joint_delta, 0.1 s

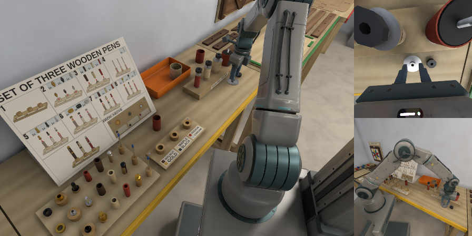R joints 85 43 1 88 -1 48 -57, 125 -573 896, 0 -1 -100, -44 -90 1, 30. Torso joints 524. Base. Camera 217 312 1495, 12 -67 -73, -97 -23 5

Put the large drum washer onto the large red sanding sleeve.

R500509500503500488499500 B500500500
